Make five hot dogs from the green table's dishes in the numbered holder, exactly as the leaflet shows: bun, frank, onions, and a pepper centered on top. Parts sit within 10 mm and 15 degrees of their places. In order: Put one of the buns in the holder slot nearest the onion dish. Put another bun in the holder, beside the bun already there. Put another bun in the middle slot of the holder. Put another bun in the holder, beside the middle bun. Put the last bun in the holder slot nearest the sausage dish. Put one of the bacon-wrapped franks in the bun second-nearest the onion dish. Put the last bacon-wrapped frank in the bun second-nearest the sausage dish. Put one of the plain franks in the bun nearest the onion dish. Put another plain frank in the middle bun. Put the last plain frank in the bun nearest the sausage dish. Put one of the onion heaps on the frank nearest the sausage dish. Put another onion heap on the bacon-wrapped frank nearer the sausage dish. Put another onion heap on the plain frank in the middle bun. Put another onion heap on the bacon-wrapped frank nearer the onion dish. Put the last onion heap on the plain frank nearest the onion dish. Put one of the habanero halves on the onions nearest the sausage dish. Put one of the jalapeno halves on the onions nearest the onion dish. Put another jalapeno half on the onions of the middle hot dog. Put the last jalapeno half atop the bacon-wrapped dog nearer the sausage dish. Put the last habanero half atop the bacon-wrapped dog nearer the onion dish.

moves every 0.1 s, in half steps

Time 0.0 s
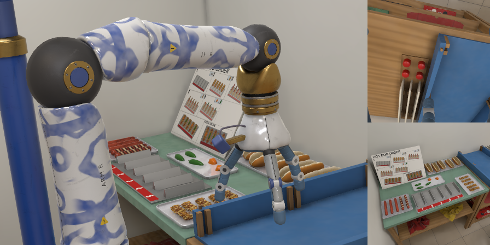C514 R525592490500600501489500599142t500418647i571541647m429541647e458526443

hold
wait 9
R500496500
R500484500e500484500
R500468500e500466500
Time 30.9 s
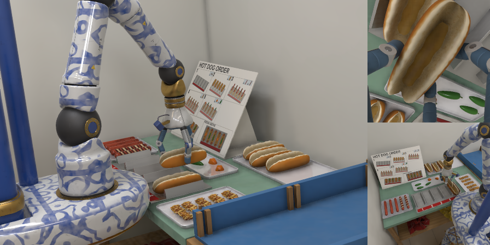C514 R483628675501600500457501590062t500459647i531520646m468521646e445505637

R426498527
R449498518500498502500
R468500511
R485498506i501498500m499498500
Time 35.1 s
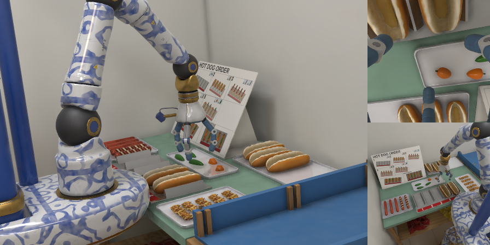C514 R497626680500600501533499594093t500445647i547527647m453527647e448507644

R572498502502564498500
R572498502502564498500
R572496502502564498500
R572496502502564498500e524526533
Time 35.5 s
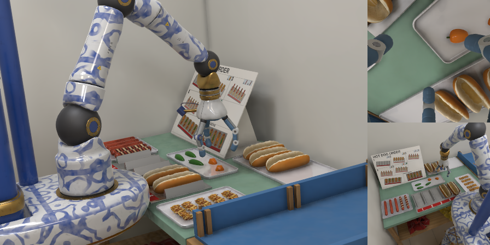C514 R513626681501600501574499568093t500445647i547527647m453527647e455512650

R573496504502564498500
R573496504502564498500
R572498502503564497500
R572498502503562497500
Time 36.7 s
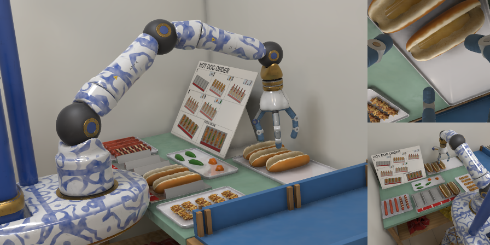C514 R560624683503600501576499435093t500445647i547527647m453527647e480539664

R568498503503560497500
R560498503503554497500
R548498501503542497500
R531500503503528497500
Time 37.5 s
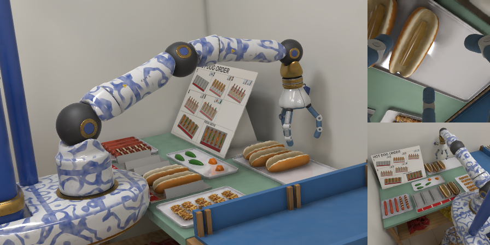C514 R573623683504600502543500410093t500445647i547527647m453527647e492555660

hold
hold
R495508497
R493516495500498502500
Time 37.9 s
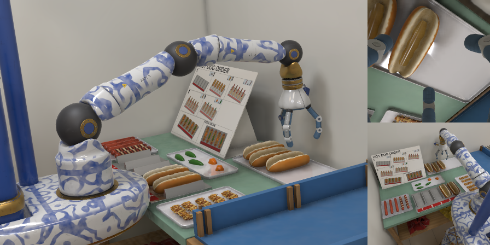C514 R573624683504600502543500410093t500445647i547527647m453527647e492555660

R486528493498498502500
R483540489497498505500
R481546490
R484546491499498504500
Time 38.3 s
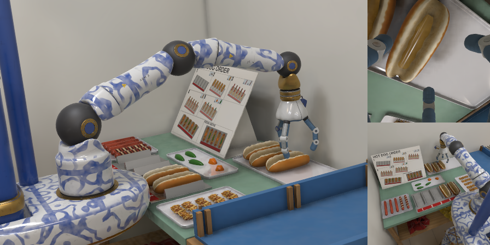C514 R569633681501600501544500410093t500445647i547527647m453527647e491555662

R488540494
R497534497e500516510
R498528498
R498522500
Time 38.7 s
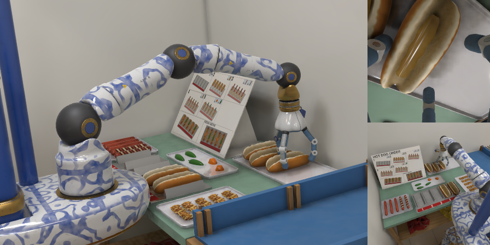C514 R568641681500600501545500411093t500445647i547527647m453527647e491557664

R500514500
R502510500t500503500i497499500m502499500
R500506502t500508500i493496500m507496500
R497502503t500500499i490494500m510494500
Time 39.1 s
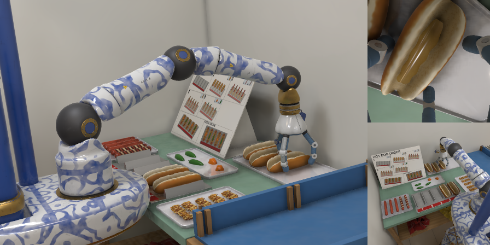C514 R568643681500600501545500411085t500449647i543525647m456525647e491558664

R497498505t500498500i490494500m510494500
R497498505t500502500i498499500m501499500
R497500505t500510500i495497499m505497499
R497500507t500505500i496498500m504498500
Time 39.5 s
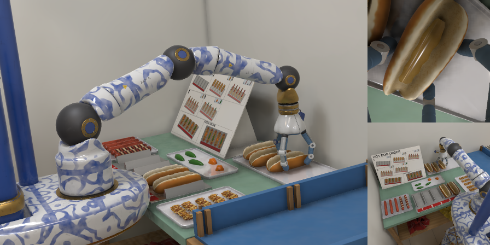C514 R567642682500600501545500411075t500451647i537522646m462522647e490558665

R497500507t500501500i498499500m502499500
R497498505t500505499i492495498m508495498
R497498505t500512498i487491496m513491496
R497500505t500514498i484489495m516490495
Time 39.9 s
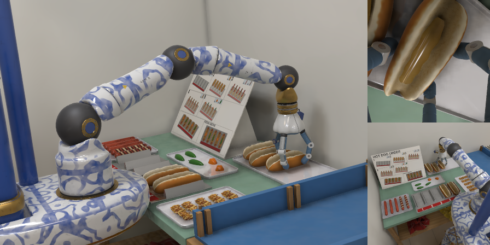C514 R567642683500600501545500411065t500452646i530519645m468521646e490558665

Ri488492497m513490496
Rt500518497i490492497m513488496
R500498500t500516497i489491497m511491497
Rt500516497m511491497
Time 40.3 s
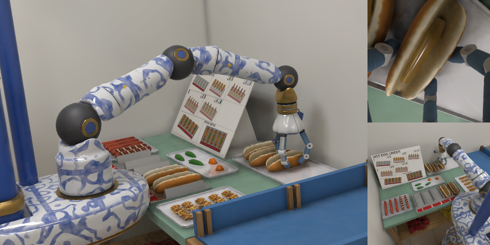C514 R567642683500600501545500411053t500456646i524517644m475518644e490558665

Rt500514498i492492498m509492498
Rt500510499i498496500m503493499
Rt500506499i504498501m497497500
R500494500t500503500i505499501m495497501
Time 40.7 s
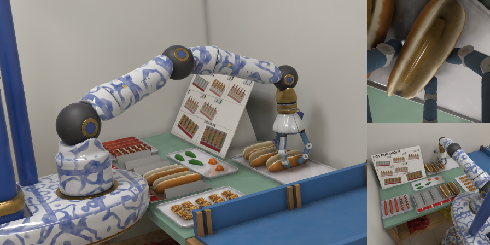C514 R567642683500600501545500411050t500457646i523516645m477517645e490558665

R498488498t500502500i506499501m495498501
R493476495t500501500i506500501m495499501
R486466493i505500501m495500501
R475456491500496500500t500501500i504500501m496501501
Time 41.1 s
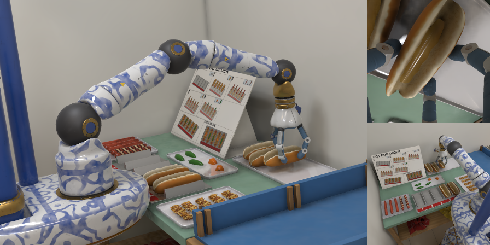C514 R565637682501600501545500411058t500456647i528518646m472518646e488554665

R467454491498488500500t500501500i503500501
R455460494498476500500i501499500m499499500
R446472498498464502500t500503499
R437484504498450502500t500504499i499497499m501498499
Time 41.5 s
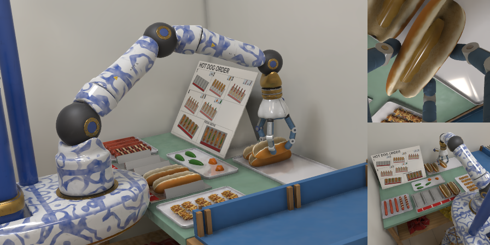C514 R554629682501600500563500423060t500455647i529518646m471519646e480542666

R432494509498440502500t500505499i498497499m502497499
R429498512498436502500t500506500i497496499m503497499
R429498512500434502500t500507499i496496499m504496499
R431498512500434502500
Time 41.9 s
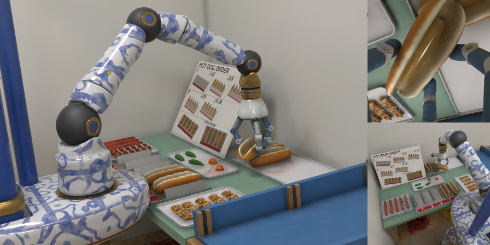C514 R539629684501600501592499461058t500456647i528518646m472518646e470530665

R431498512498436502500
R431498512498438502500t500505499i498497499m502497499e461466490
R431498512498436502500t500504500i499498500m501498500
R431498512498436502500t500503500i500498500m500498500
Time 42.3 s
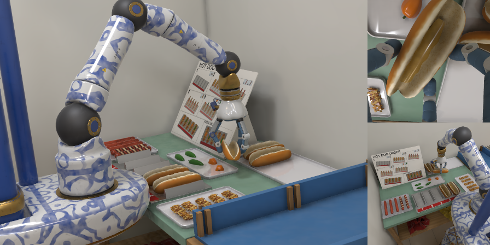C514 R524629687501600500600499509058t500456647i528518646m472518646e461522662

R430498510498436502500m499498500
R431498512498436502500i501498500
R431498512498436502500t500502500i501499500m499499500
R431498512500436502500
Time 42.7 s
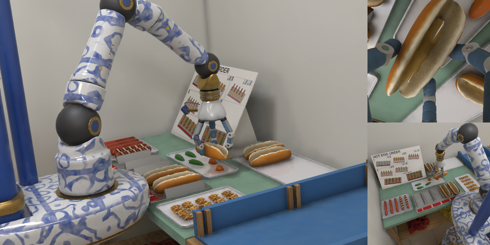C514 R509628689500600500584500554059t500456647i529518646m471518646e455516657

R431498512500436502500
R431498512498436502500t500504500i499498500m501498500
R431500512498436500500t500505499i498497499
R429500512500438502500m502497499
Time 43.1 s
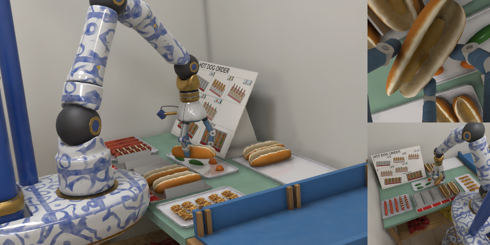C514 R494628692501600500549500587059t500456647i528518646m471519646e449511652

R429498512500436502500i499497499m501497499
R431498512498436502500t500504499i500498500m500498499
R431498514498436502500m500498500
R429498512498436502500
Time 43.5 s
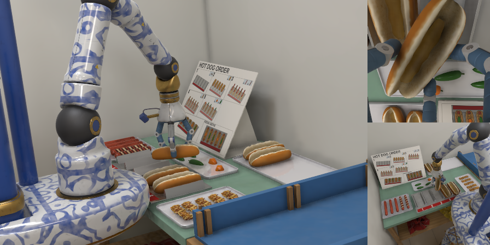C514 R478628694500600500502500600059t500456647i529519646m471519646e444508649

R431498512500438500500t500505499i498496499m502497499
R439498510500444500500
R449498510498452502500m502497499
R463500506498464502500i498497500
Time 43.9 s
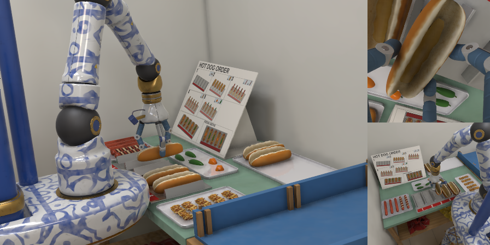C514 R466628696500600500463501593058t500456646i528518646m472518646e440506646

R476500503500478502500
R488498501500490502500
hold
Rt500504500i499498499m501498500
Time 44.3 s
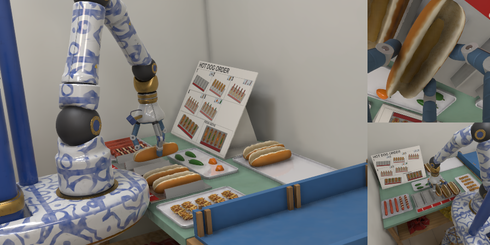C514 R464628696500600500457500590058t500456646i528518646m472518646e440506646

Rm500498500
R500500500t500503500i500498499
R498506500m500498500
R496512499i500498500
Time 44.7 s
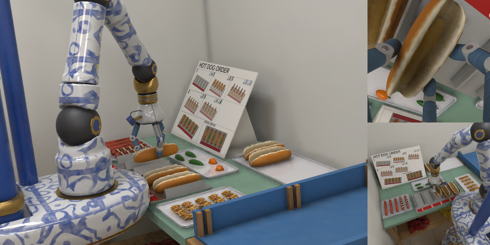C514 R464628697500600500457500590059t500456647i528518646m471518646e440506646

R493520495i499498500
R491528496t500504500m501497500
R491534496t500504499
R493534495502502498500e497512523
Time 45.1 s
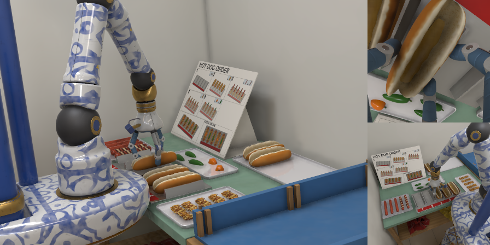C514 R462634696499600500457500590059t500456647i528518646m471518646e441508650

R497528497i500498500m500498500
R498518500t500503500
R500512500
R500508500
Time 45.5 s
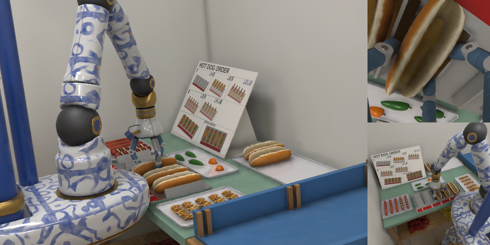C514 R461639695500600500458500591058t500455647i528517646m471517646e441509653

Rm500499500
Rt500504499
hold
hold
R502504502
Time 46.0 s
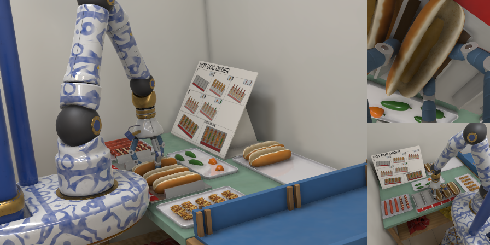C514 R461639695500600500458500591058t500455646i528517646m471517646e441510653

R505504503t500504500
R507504505i499500500
R510504506t500503500
R508502506t500501500i499500500
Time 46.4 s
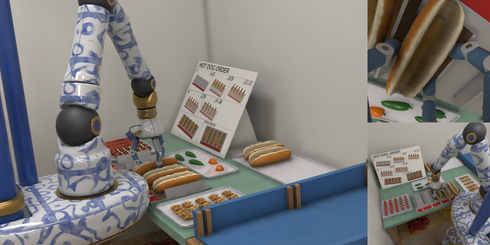C514 R462639696500600500458500591057t500456646i529517646m472517646e442510653

R503500505500498500500t500499500i500501500m499501500
R501498504t500498500i501501500m498501500
R499496504t500497500i502502500m497502500
R499494504t500497500i503503500m496503500
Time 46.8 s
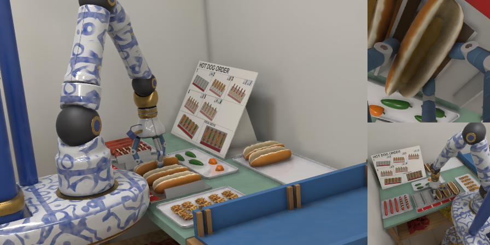C514 R463639696500600500457500590059t500454647i529516646m472516646e442510653

Rt500494500i508505501m492506501
Rt500493500i514509501m485509501
Rt500493500i515510500m484510501
Rt500498500i515511500m484511500
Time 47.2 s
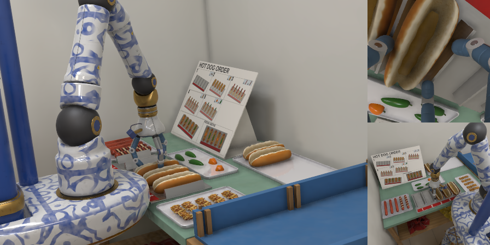C514 R463638696500600500457500590075t500446647i537519646m463519646e442510653

Rt500501500i512511500m487511500
Rt500502500i510511500m491507500
R498500502t500503500i510512500m500501500
R497490503i510513500m506496500
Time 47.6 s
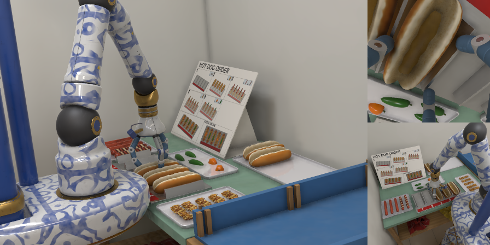C514 R463638697500600500457500590090t500447647i544523646m451529646e442510653

R498480500500502500500i506510500m507495500
R508466498500508500500i496498500
R516458498500516500500t500494500i498497501m497501501
R531460501500528500500t500495500
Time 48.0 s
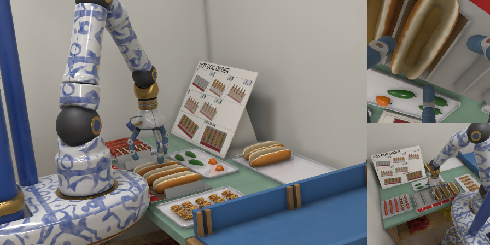C514 R464631697500600500462500593089t500448647i547529646m457525646e440507649

R546468502500540500500t500497500
R560482501500552500500i500499500m498501500
R566492499500560500500
R570496500500564500500
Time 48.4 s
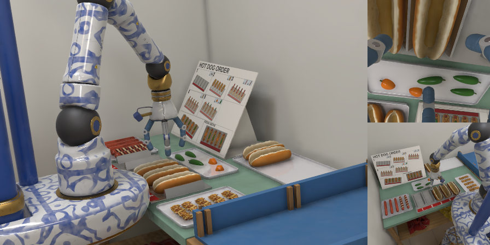C514 R476627697500600500498500600094t500445647i548528647m453527647e442508649

R572498500500564498500
R572498500500564498500
R572496500502564498500
R572496500502564498500
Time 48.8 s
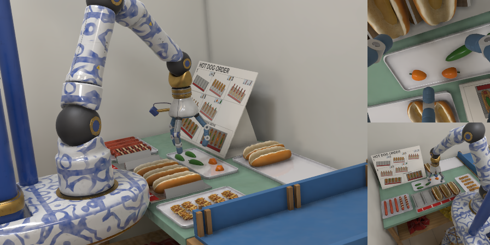C514 R492626697500600500545500589094t500445647i548528647m453527647e447511653

R570496500500564498500
R570496500500564498500e519524529
R570496500502564498500e521524528
R570496500502564498500e525526527
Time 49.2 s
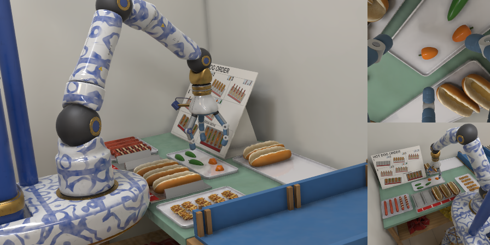C514 R507625697500600500582500557094t500445647i548528647m453527647e452516659

R572498500502562498500e529528526
R572498500502562498500e531532526
R570496500502564498500
R570496500502564498500
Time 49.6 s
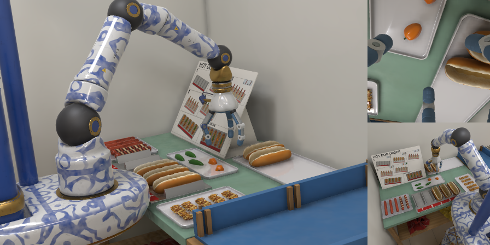C514 R522625698500600500599500513094t500445647i548528647m452527647e459523665

R570496500502564498500
R570496500500564498500
R570496500500564498500
R570498502502562498500
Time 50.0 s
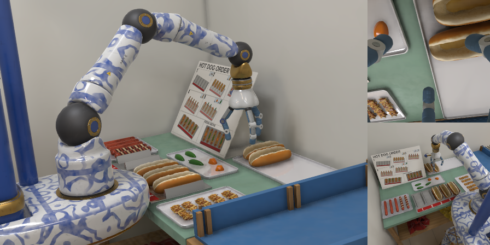C514 R538624698500600499594500465094t500445647i548528647m452527647e467533669

R570498500502564498500
R570496500502564498500
R570498502502562498500
R564498502502556498500
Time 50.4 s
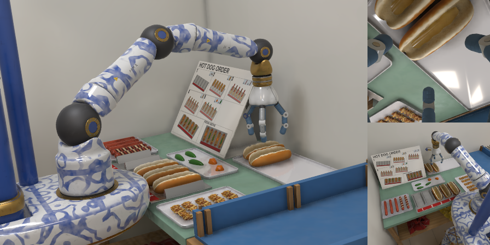C514 R553623698500600499567500426094t500445647i548528647m452527647e479545670

R553498500502548498500
R537498502502536498500
R523500501502522498500
R512500499
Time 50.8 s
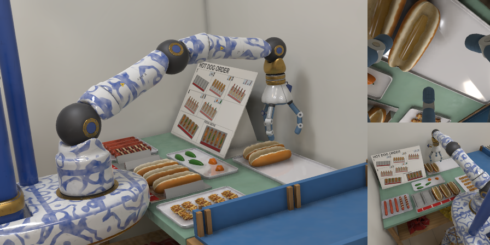C514 R562623698500600500544500410094t500445647i548528647m452527647e487555667

R504500499502502500500
hold
R500498500500500500500
hold
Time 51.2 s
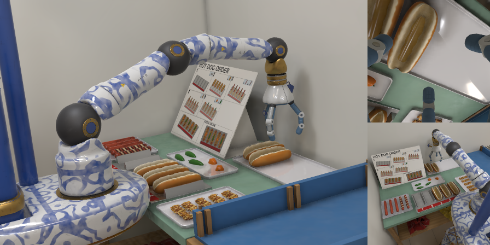C514 R562623698500600500543500410094t500445647i548528647m452527647e487555667

R500500500
hold
hold
R496506499
R491516498
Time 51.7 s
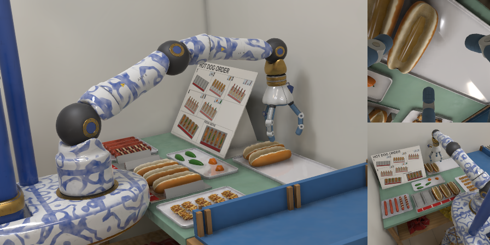C514 R562624698500600500543500410094t500445647i548528647m452527647e487555667

R485528495
R478540495500498500500
R478546495
R483546496
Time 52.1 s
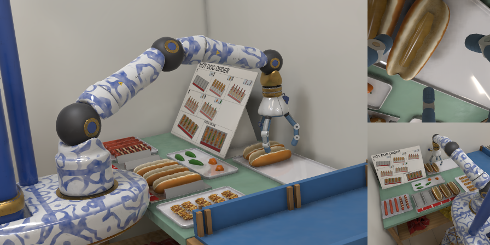C514 R558633697500600500544500410094t500445647i548528647m452527647e483552670

R489540496
R494534499e494512512
R498528500
R500524500
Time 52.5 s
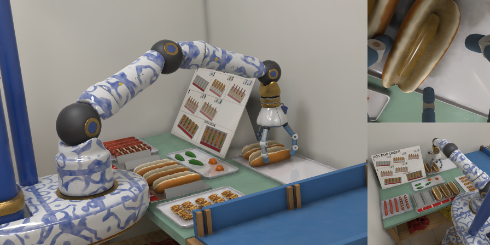C514 R557640697500600500544500410094t500445647i548528647m452527647e482554672

R500516500
R500508500t500503500i498499500m502499500
R498504502t500501500i493496500m507496500
R497502503t500499500i490494500m510494500
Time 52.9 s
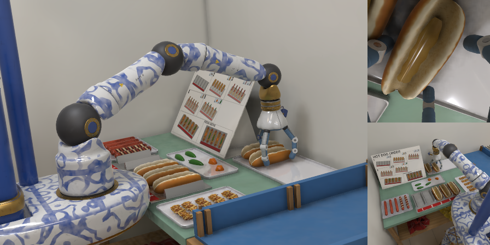C514 R556642697500600500544500410088t500447647i544526647m456525647e483556672

R497500505t500499500i490494500m510494500
R497498505t500502500i499500500m501500500
R497500505t500509500i495497499m505497499
R497500505t500515499i488493498m511494497
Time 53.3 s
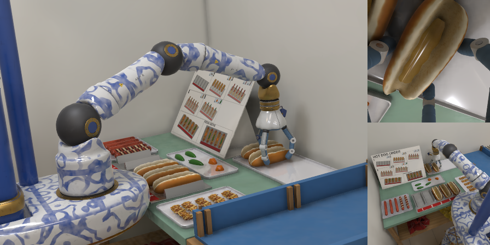C514 R556642698500600500544500410075t500451647i538522646m462522647e482556673

R497500505t500517498i483490496m517490496
R497498505
R497498505t500518497i486489496m513490497
R499500504i489491497m512489496
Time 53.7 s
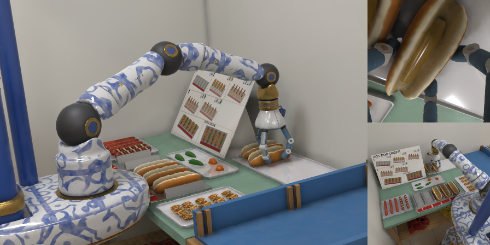C514 R555642699500600500544500410059t500456647i527519645m472520645e482556673

R499500504
Rt500513497i494493498m507492497
Rt500510498i497494499m504494499
Rt500506499i500497500m500497500
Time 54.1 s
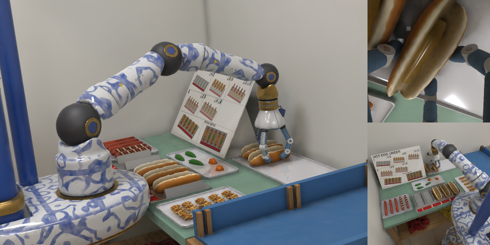C514 R555642700500600500544500410055t500458646i526518645m474519645e482556673

Rt500503500i503498501m498498501
Rt500502500i504499501m496499501
Rt500501500i505500501m495500501
R500496498t500501500i505501501m494500501
R498490498t500501500i505501501
R493476495i503499500m497499500
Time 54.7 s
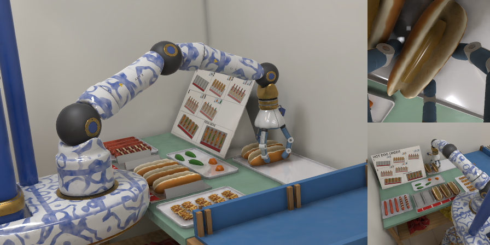C514 R555641699500600500544500410063t500457647i531520646m468520647e481555673

R486464493500498500500t500504499i498496499m503497499
R475456491500494500500t500507499i493494498m507495498
R467452489500488500500t500509498i492494497m508495497
R459460489500476502500
